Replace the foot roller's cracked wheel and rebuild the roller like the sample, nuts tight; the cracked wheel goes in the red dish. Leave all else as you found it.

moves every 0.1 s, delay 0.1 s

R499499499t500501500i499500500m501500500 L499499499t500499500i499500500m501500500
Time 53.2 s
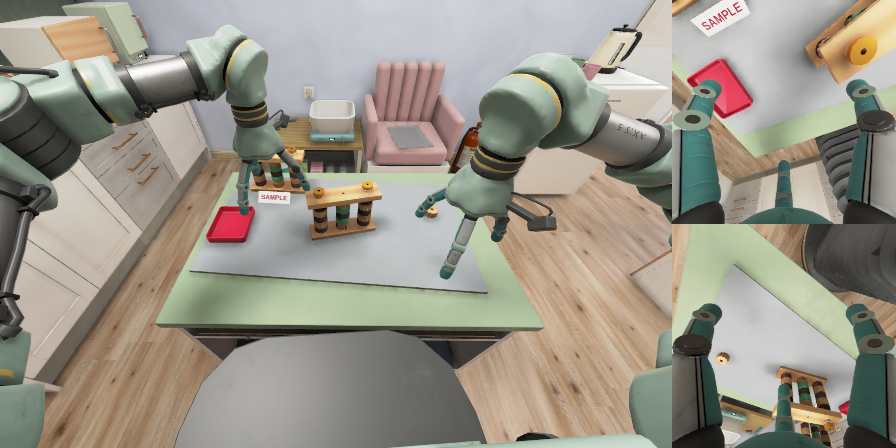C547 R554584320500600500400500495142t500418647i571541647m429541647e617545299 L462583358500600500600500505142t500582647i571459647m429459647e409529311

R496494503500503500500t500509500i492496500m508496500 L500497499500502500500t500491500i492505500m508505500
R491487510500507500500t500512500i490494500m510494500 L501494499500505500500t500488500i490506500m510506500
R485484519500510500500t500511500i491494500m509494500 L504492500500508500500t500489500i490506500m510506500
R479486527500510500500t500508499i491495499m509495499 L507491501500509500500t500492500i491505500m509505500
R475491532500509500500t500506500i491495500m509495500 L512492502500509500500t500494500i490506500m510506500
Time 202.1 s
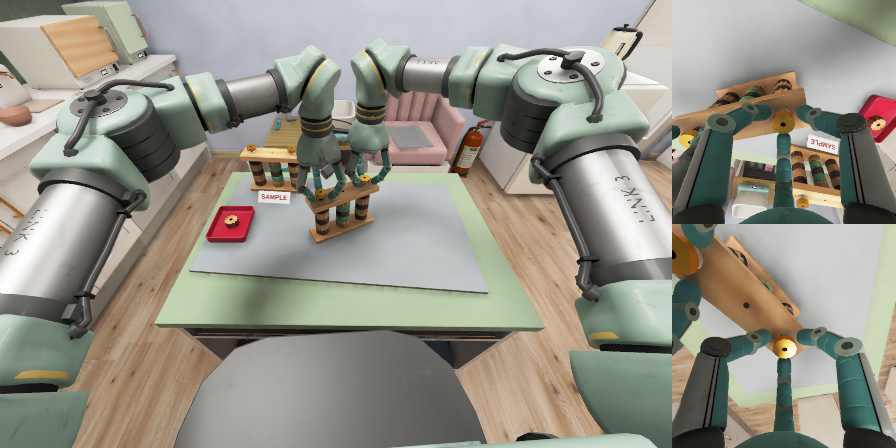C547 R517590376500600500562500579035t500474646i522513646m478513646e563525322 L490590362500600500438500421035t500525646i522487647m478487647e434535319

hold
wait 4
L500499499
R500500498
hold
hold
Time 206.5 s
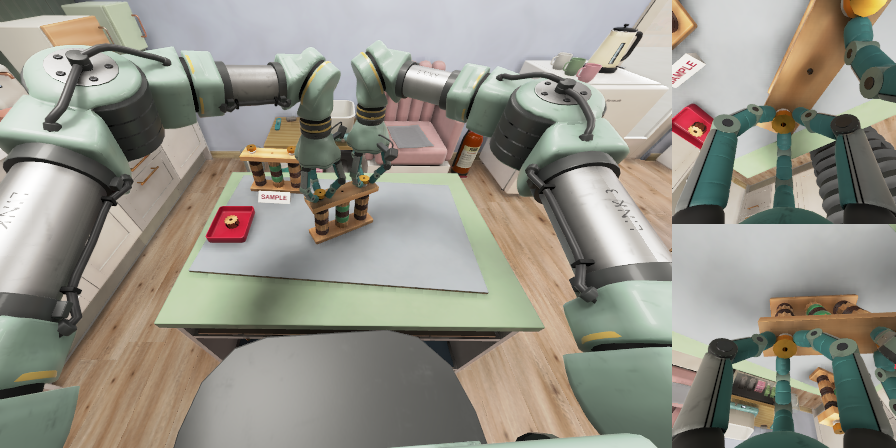C547 R518591376500600500400500506026t500480646i519511646m481510646e565533323 L490591362500600500600500494025t500521646i519491647m482490646e436524316

R499499498500462500500 L500499499500462500500t500504500i503498500m497498500
R499499499500447500500t500498500 L500499498500447500500e501508502
R500499498500436500500t500498500m499501500 L500499498500436500500i502498500m498498500
R500499499500432500500t500498500i501501500m498501500 L499499498500432500500m498499500
R500498498500431500500t500498500i502501500 L499499499501431500500t500501500m498499500
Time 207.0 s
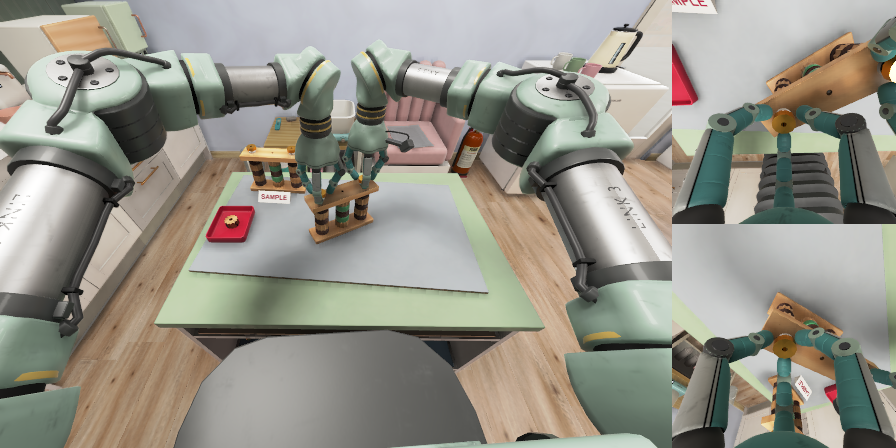C547 R518591376500600500429500430032t500476646i520512646m479512646e565531323 L490590362500600500571500570033t500525646i522488647m479488646e435526316

R500498499500431500500t500498501m498501501 L500498498500431500500
R500498498500431500500 L500499498500431500500
R500499498500431500500 L500499498500431500500
R500499498501431500500 L500499499500431500500
R499499498501431500500 L500499499500431500500
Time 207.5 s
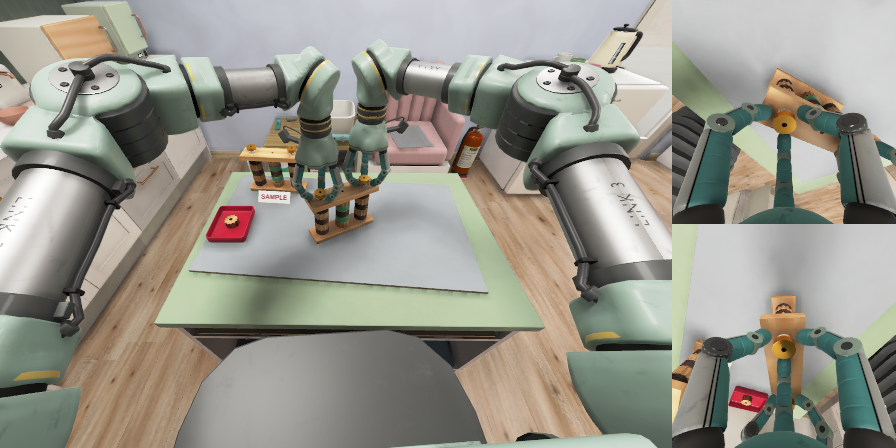C547 R518591376500600500521500402035t500475647i522512646m477513647e564529322 L490590362500600500479500598035t500525646i522488647m478488646e435527317

R499498498501431499500 L499498499500430500500
R500499499500431499500 L499499498500430500500e501510503
R500499499500430499500 L499498498500431500500
R500499498500430500500 L500499498500431500500
R500499498500430500500 L500499499500431500500
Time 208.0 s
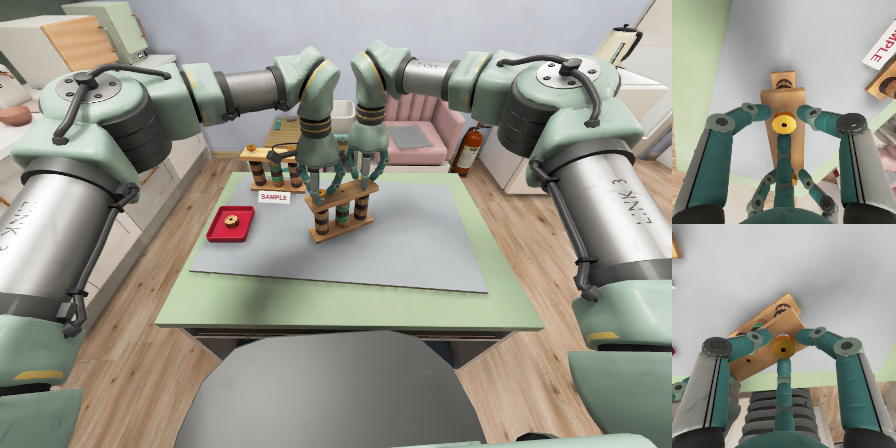C547 R518591376500600500590500457035t500475647i522512646m477513647e564527322 L490590362500600500410500544035t500525646i522488647m478488646e434530318

R500498498500431500500 L500499499500431500500
R500498499500431499500 L500499498500431500500
R500498499500431499500 L499499498500431500500
R499499498500431500500 L499499498500431500500
R499499498500435500500 L499498499500434500500
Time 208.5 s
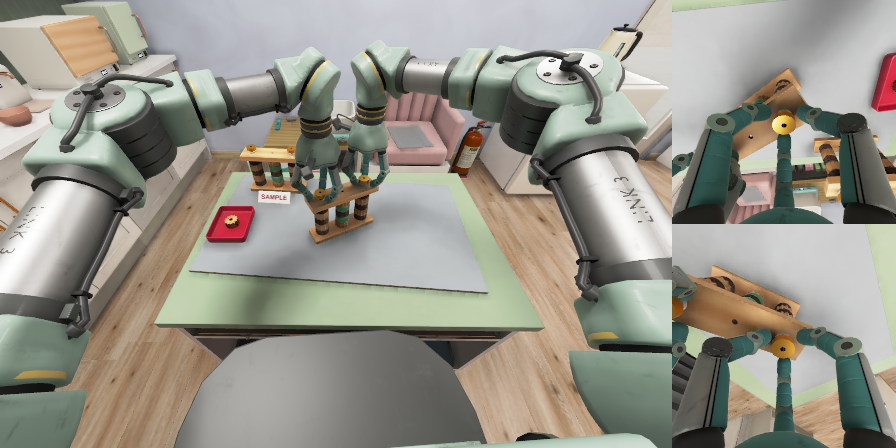C547 R518591376500600500585500553035t500475647i522512646m477513647e563526322 L490590362500600500415500447035t500526646i522488647m478488646e434533318

R500499498500453500500 L500499499500453500500
L500499499500475500500
hold
hold
R500499498500500500500
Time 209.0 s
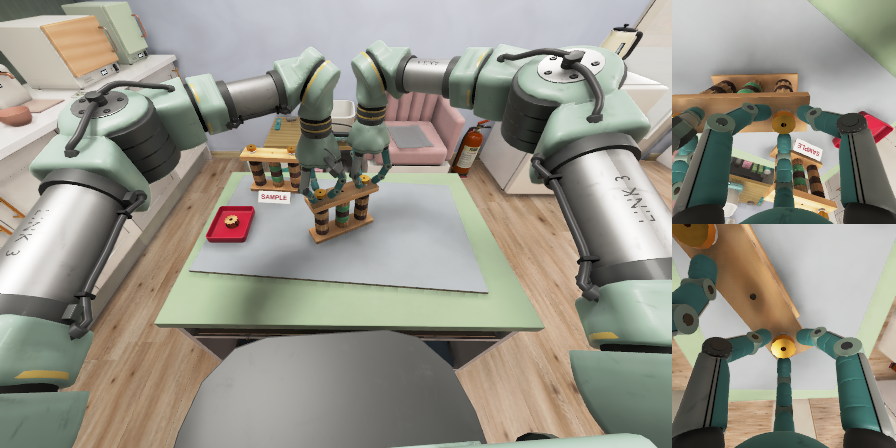C547 R518591376500600500556500583035t500475647i522512646m478513647e563525322 L490591362500600500444500417035t500525646i522488647m478488646e434534318

Rt500505500i497499501m504498500 Lt500497500i496502500m503502500
R500499498500503500500t500512500i490495501m511494500 L500498498500503500500t500489500i489506500m510505500
R500499499500507500500i490494500m511494500 L500498498500506500500t500489500m510505500
R500499499500513500500t500502499i498498499m503498499 L500499498500513500500t500499500i497501499m502501500
R500499499500522500500t500503496i495497495m504497496 L499500499501522500500t500499498i495503496m504502497
R500500499500538500500t500507494i491495493m508495493 L499500499500538500500t500497497i493505494m507504495
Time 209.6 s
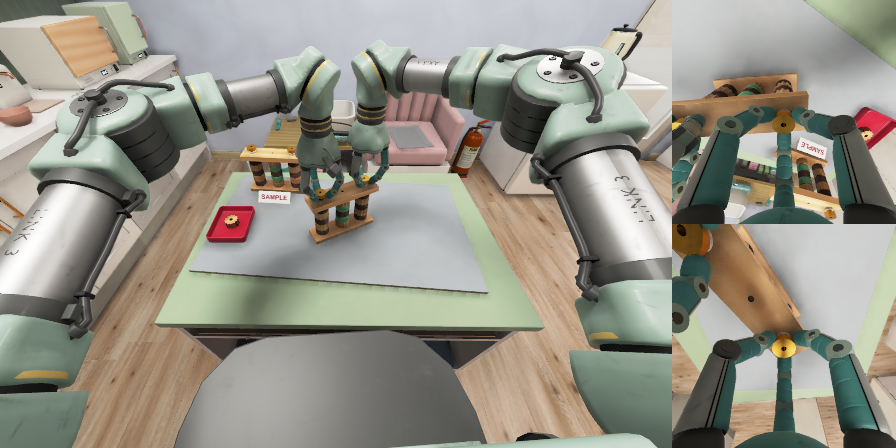C547 R518591376500600500566500575024t500480647i518510647m484510647e563526322 L490590362500600500434500425024t500520647i517490647m482490647e434534319

R500499499500553500500t500508496 L499499499500553500500t500494498i491506496m509505496
R500498498501564500500m507495496 L499498498500564500500t500493498
R500497498501568500500i492496496e499508502 L500498498500568500500i490506496m510505496
R500497498501569500500 L500498498500569500500t500492497i489506495m511505495
R500497498500569501500 L500499499500569500500i489507494m512506494
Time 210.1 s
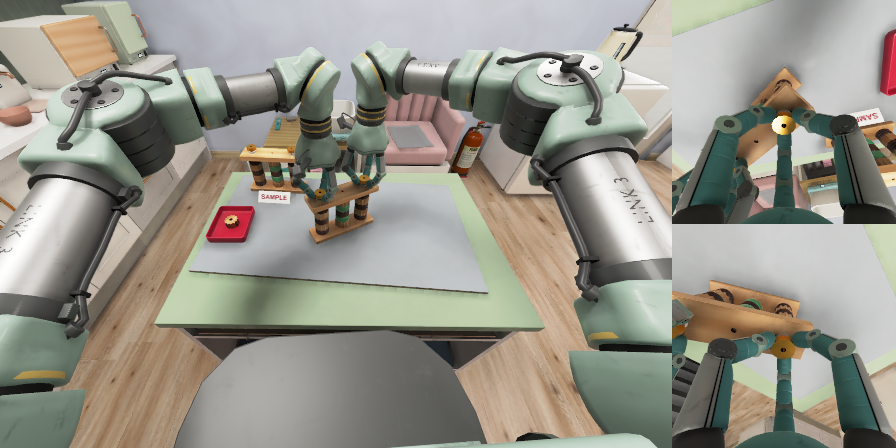C547 R518591376500600500599500488022t500481646i517510645m484510645e564527322 L490590362500600500401500512022t500519646i516491647m483491646e434531318

R500497499500569501500 L500498499500569500500t500492496
R500498498500569500500 L500498498500569500500
R500498498500570500500 L500498498500569500500
R500497498500570500500i493495497 L500498498500569500500
R500497498500569500500 L499498498500569500500
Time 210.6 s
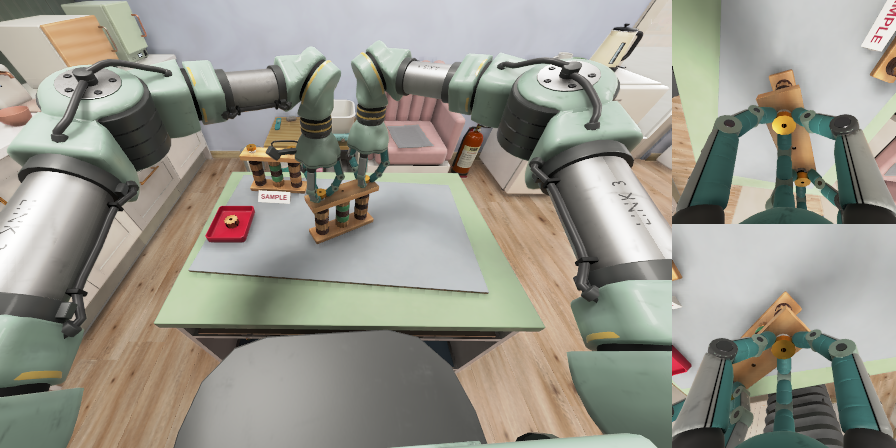C547 R518591376500600500551500414022t500481646i517510645m484510645e564528322 L490591362500600500448500586022t500519646i516491646m483491646e435528317

R500497498500569500500 L500498498500570500500
R500497498500569500500 L500498498500570500500
R500497498501570500500 L500498498500570500500
R500498498501569500500 L499498498500569500500
R500498498500569500500i493494496m507493496 L499498498500569500500
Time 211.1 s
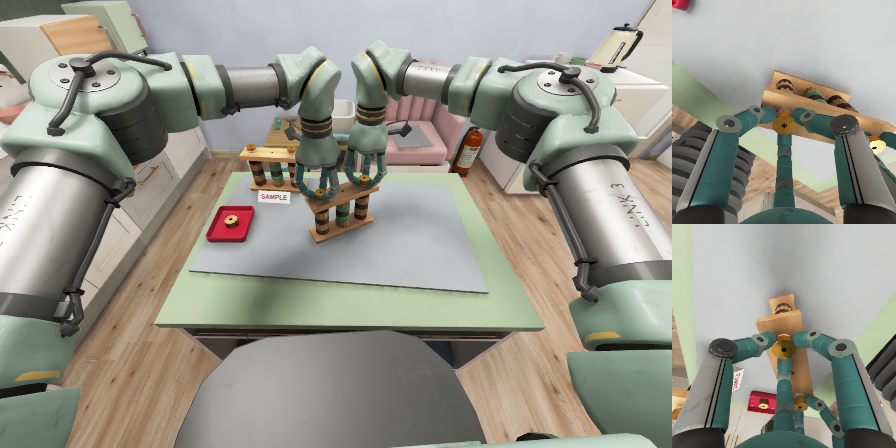C547 R518591376500600500455500411022t500481646i517510646m484510646e565530322 L490591362500600500546500589022t500519646i516491646m483491646e436525316

R500498498500569501500 L499498498500569500500
R500497499500570501500 L499498498500569500500
R500497499500570500500 L499498498500569500500
R500497498500566500500 L499498498500565500500
R500498498500547500500 L499498498500547500500
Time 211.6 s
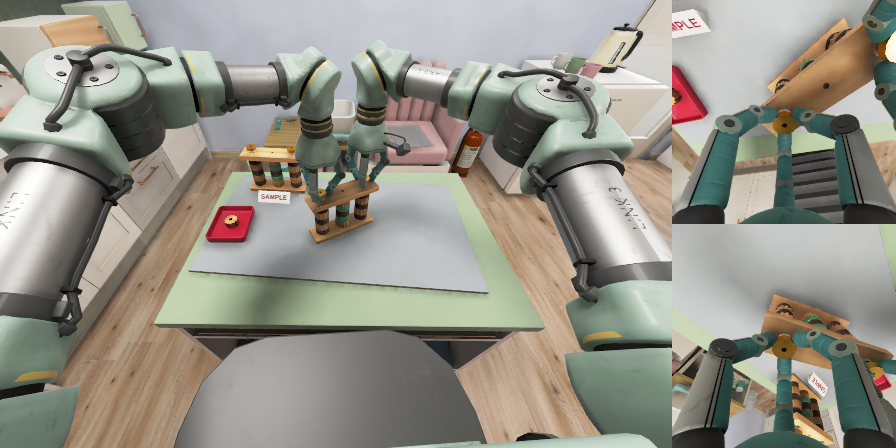C547 R517591376500600500400500491022t500481646i517510646m484510646e565532323 L490591362500600500600500510022t500519646i516492646m483491646e436524316

hold
L499498498500508500500
Li489505495m511505495
hold
Rt500505498i494496497m504495497 Lt500493497i491503496m509504496
R500497498500497500500t500502499i498499499m502498499 L499498498500497500500t500498499i497501499m503501499
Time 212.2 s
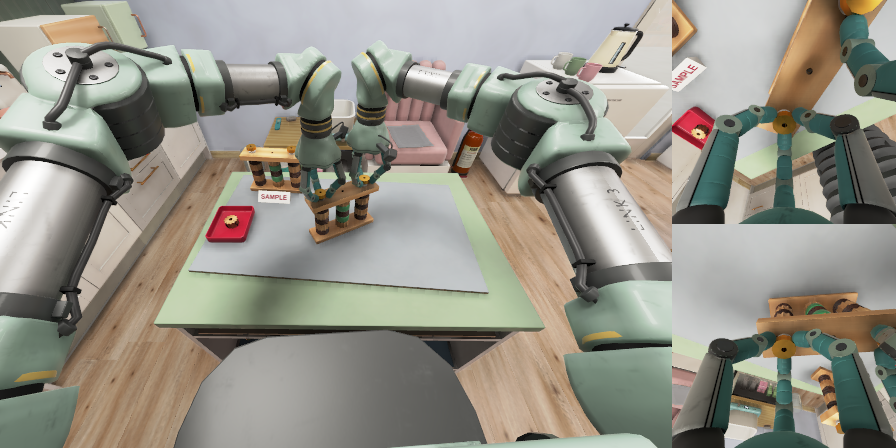C547 R517591376500600500401500512022t500481646i517510646m484510646e565533323 L490591362500600500599500488022t500519646i517492647m483491646e436524316

R500497498500494500500t500499500i501500500m499500500 L499498498500493500500t500501500i501500500m499500500
R500498498500487500500t500498500i502501500m498501500 L499498498500486500500t500502500i502499500m498499500
R499498498500478500500t500497500i503501500m497502500 L499499498500478500500t500503500i502498500m497498500
R499499498500462499500t500497500 L499499498500462500500t500504500i503498500m496498500
R499499498500447499500 L499500499500447500500e501509503
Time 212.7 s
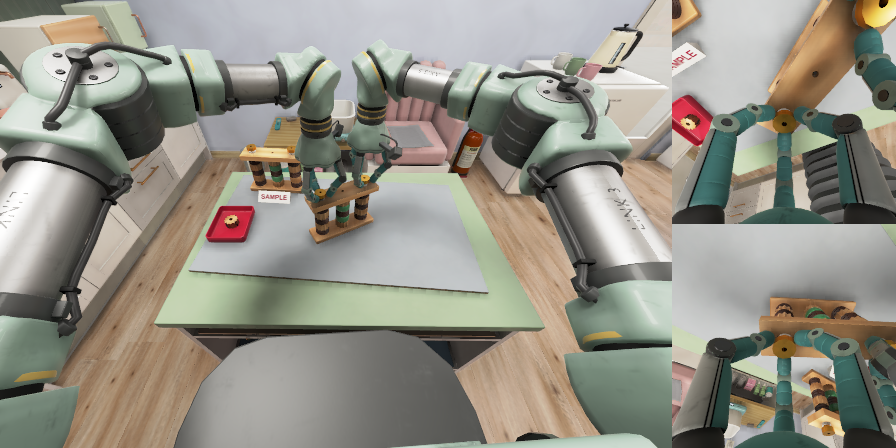C547 R517591376500600500401500488029t500478646i520511646m481511646e565532323 L490590362500600500599500511029t500523646i520490647m481489646e436524316

R500499499501436500500t500497500i501501500m498501500 L499499499500436500500i503498500
R500499499500432500500i501501500m498501500 L500499499500432500500m499499500
R500499499500431500500 L500498499501431500500m499499500
R500499498500431499500m498500501 L500499498501431500500i500499499
R500498498500431500500 L500499498501431500500t500501500
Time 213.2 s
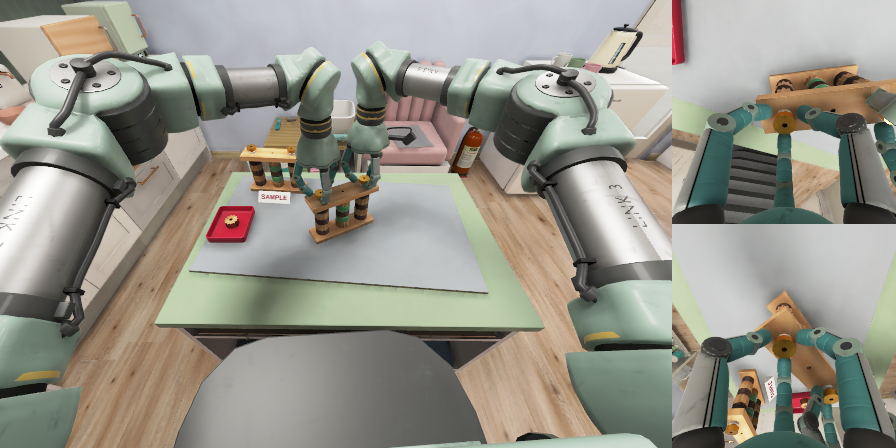C547 R518591376500600500462500408034t500475646i522512646m478513646e564530323 L490591362500600500538500592034t500525646i522488647m478488646e435526317

R500498498500431500500m499500501 L500499498500431500500i500499500
R500499498500430500500i501500500 L500499498500430500500
R500499498500430500500 L500499499500430500500
R500499498500430500500 L500499498500431500500
R499498499500431500500 L499498498500431499500
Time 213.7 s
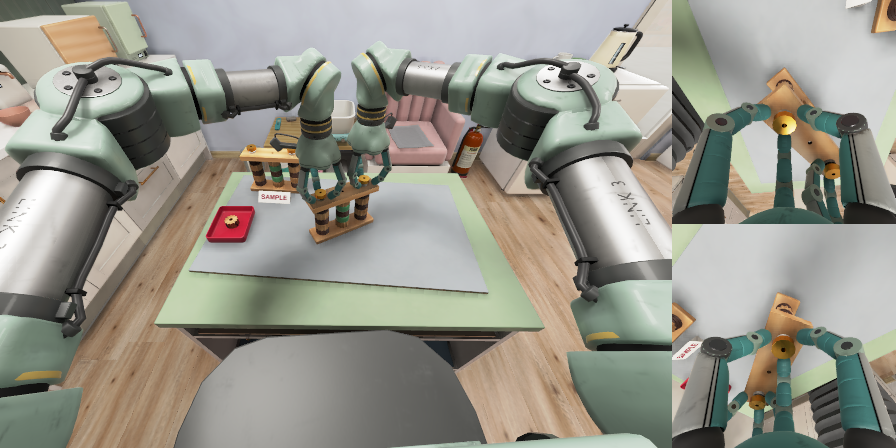C547 R518591376500600500550500413035t500475646i522512646m478513647e564528322 L490591362500600500450500587035t500526646i523487647m478488646e435528317

R499498499501431500500 L499498498500431500500
R499499498501431499500 L499499499500430500500e501513503
R500499498500431500500 L500499499500431500500
R500499498500431499500 L500499499500431500500
R500498499500431500500 L500499499500431500500
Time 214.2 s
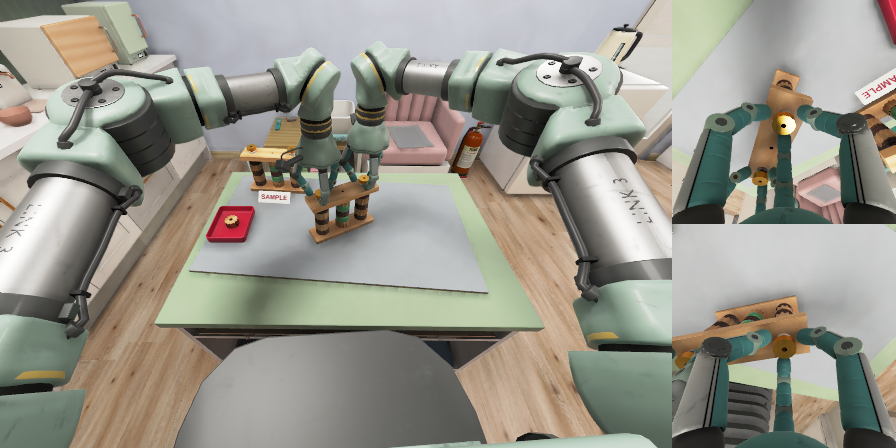C547 R518591376500600500600500496035t500475646i522512646m478513647e563527322 L490591362500600500400500504035t500526646i523487647m478488646e434532318

R500498498500430500500 L499499498500430500500
R500498498500430500500 L499499498501430500500
R500499498500434499500 L499499498500434500500
R500499498500453500500 L500499498500453500500
hold
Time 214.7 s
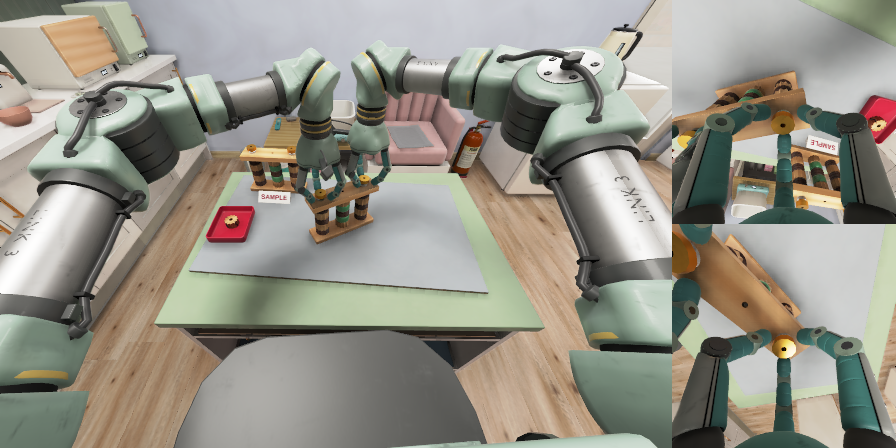C547 R517591376500600500558500582035t500475646i522512646m478513647e563525322 L490591362500600500442500418035t500526646i523487647m478488646e434535319

R500499499 L500498499
R500499499500499500500
hold
Rt500503501i497499501m504498500 Lt500496500i496502500m504502500
R500499498500503500500t500511501i490495501m511494500 L500499498500503500500t500489500i489506500m510505500
R500499498500507500500t500511500i490495500 L500499498500507500500t500489500m510505500
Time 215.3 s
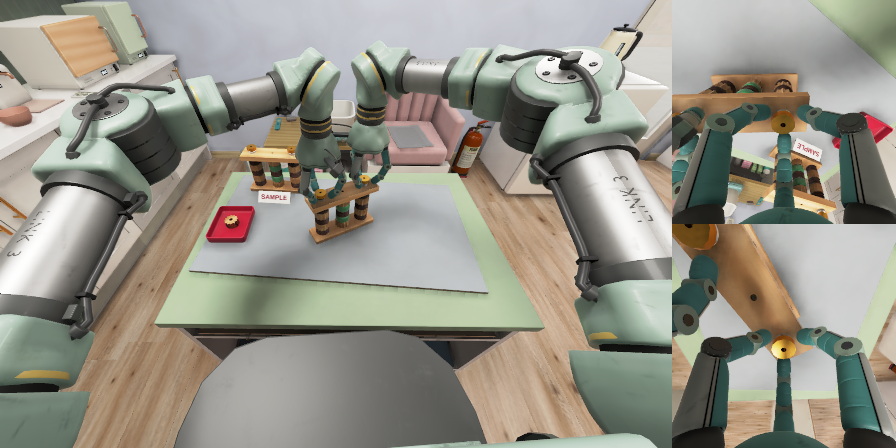C547 R517591376500600500556500583032t500476647i522512647m479512647e563525322 L490591362500600500444500417032t500524646i521488647m479488647e434535319

R500499498500514500500t500503499i496498498m504498498 L500499498500513500500t500498500i497502499m503501499
R500499499501522500500t500507495i491495494m510493493 L499499499500522500500t500496497i491505494m509505495
R500500499501538500500t500513492i483491489m517489488 L499500499500537500500t500490493i483510488m517509489
R500498499501553500500t500511494i486493492m514490491 L499499499500553500500t500486492i479513487m521512487
R500498498500564500500i487494493 L499498498500564500500m520511488
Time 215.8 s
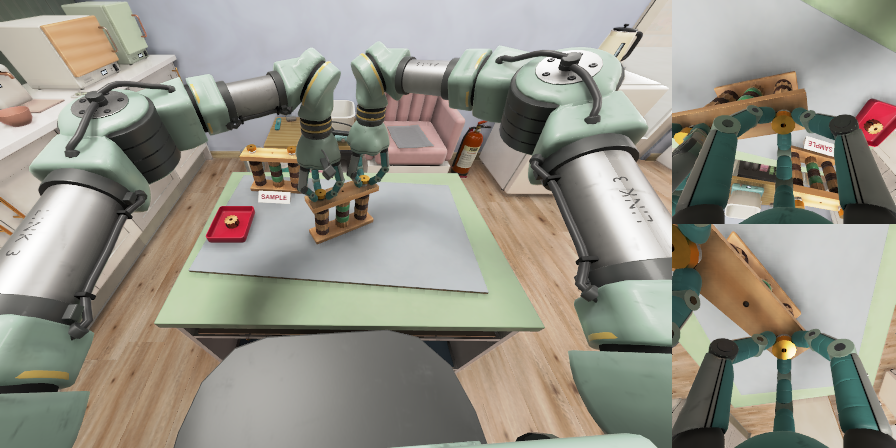C547 R517592376500600500579500562021t500481646i516509646m484509646e563526321 L490591362500600500422500438022t500518645i516490646m483491646e434534318

R500497498500568500500t500511495i486494493m514491492e497509503 L499498498500568500500i481512488
R500497498500569500500t500513494i484493492m516490491 L499498498500569500500
R500497498500569500500t500515493i482492490m518488489 L499498498500569500500
R500498498501569500500t500516492i481491489m519488488 L499498498500569500500
R500498498501569500500i482492490 L500498498500569500500
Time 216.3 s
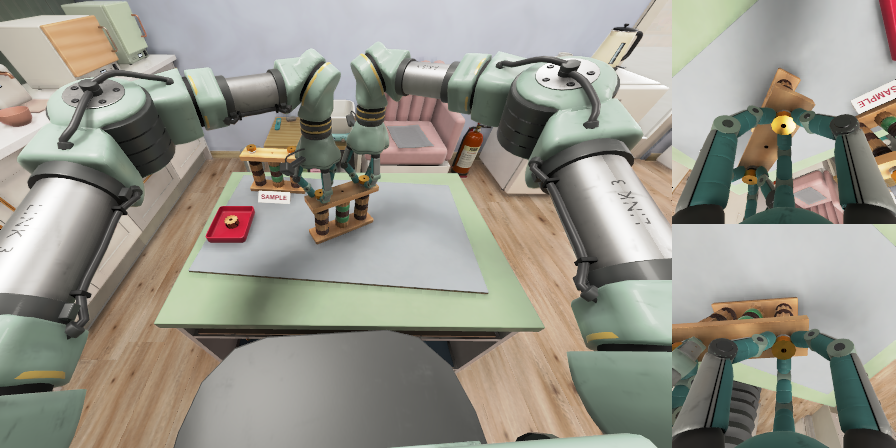C547 R517592376500600500595500469021t500481646i516508645m484509646e564528322 L490591362500600500405500531021t500518645i516490646m483491646e434530317

R500497498501569500500m519487488 L499498498500569500500
R500497498500569501500 L499498498500569500500
R500497499500569501500 L499498498500570500500
R500497499500570500500 L499498498500570500500
R500497498500570500500 L499498498500569500500
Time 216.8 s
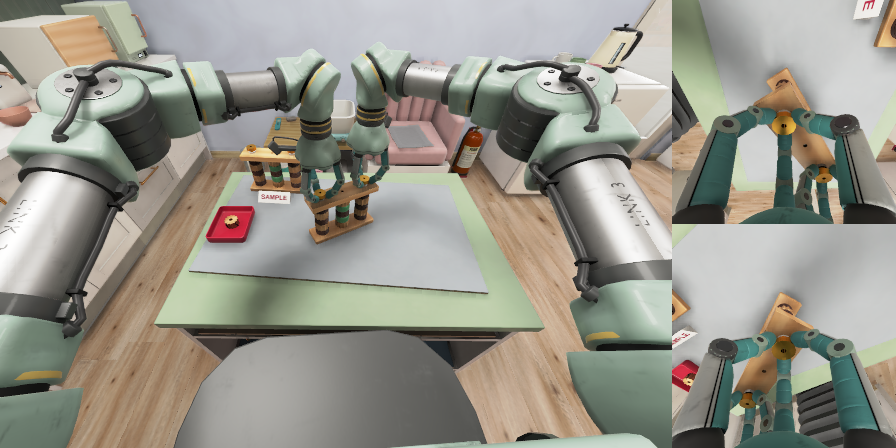C547 R518592376500600500524500403021t500481646i516508645m484509646e565530322 L490591362500600500476500597021t500518645i516490646m483491646e435528317

R500497498500570500500 L499497498500569500500i483512489m520510488
R500498498501569500500 L499498498500569500500
R500498498500569500500 L500498498500569500500
R500497498500569500500 L500498498500569500500
R500497498500569500500 L500497498500569500500
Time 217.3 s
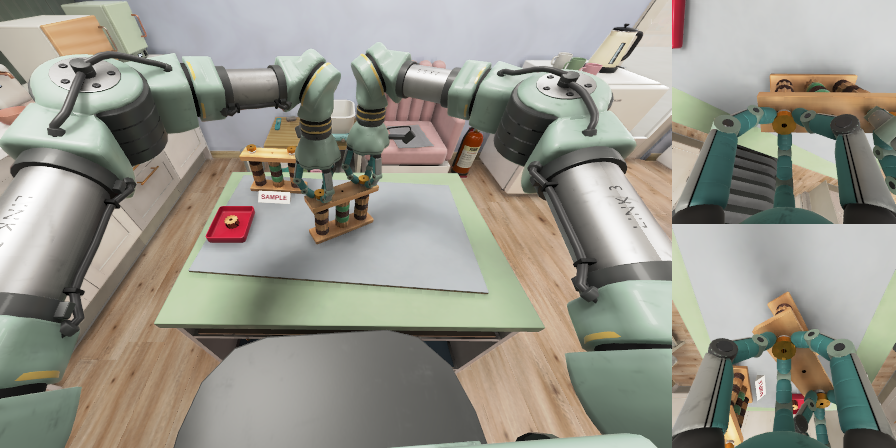C547 R517592376500600500431500428021t500481646i516508645m484509646e565531323 L490591361500600500569500572021t500519645i516491646m484492645e436525316

R500497499500569500500 L499497499500570500500
R500497498500566500500 L499497499500566500500
R500498498500547500500 L499497498500547499500
R499497498501525500500i481493490m519486488 L499498498500525500500
Rt500513494i484495492m516487490
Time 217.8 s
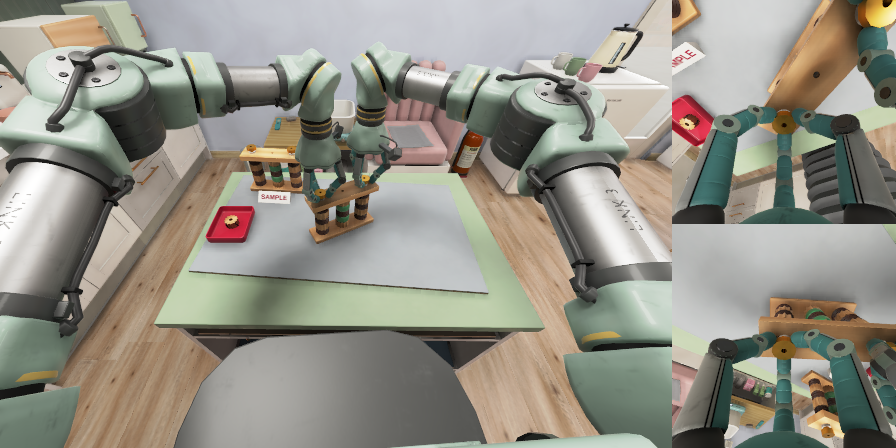C547 R518592376500600500401500510021t500481646i516508645m484509646e565533323 L490591362500600500599500490021t500519645i517491646m484491645e436524316

Rt500510495i488496494m513489492
R500497498500500500500 L500497498
hold
hold
hold
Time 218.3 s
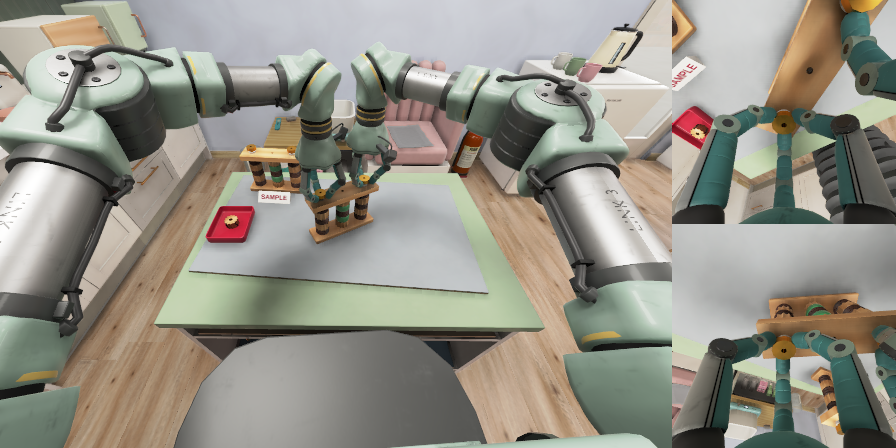C547 R518592376500600500401500512022t500481646i516510646m483508646e565533323 L490591362500600500599500488021t500519645i517491646m484491645e436524316

L500496497
hold
Ri489494495m514491492
L499497498
Lt500486493m518510490
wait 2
R500498498500497500500t500506498i494497497m508495496 L499497498501497499500t500493497i490506496m510505496
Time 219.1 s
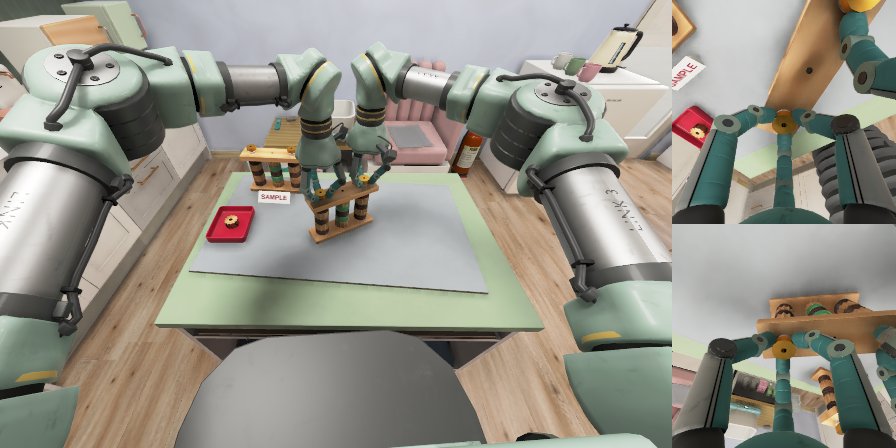C547 R517592376500600500401500512022t500481646i516510646m483508646e565533323 L490591361499600500599500488021t500519645i517491646m484491645e436524316

R500498498500493500500t500499500i499500500m501500500 L499497498501493499500t500501500i499500500m501500500
R500497498500487500500t500498500i501501500m499501500 L499497498500487500500t500502500i501499500m499499500
R500498498500479500500t500497500i503501500m498501500 L500498498500479500500t500503500i502499500m498499500
R500498498500463500500t500496500i503501500m497501500 L501498499500463500500t500503500i502499499m497499499
R500499498500447500500t500498500i503501500 L500499499500447500500
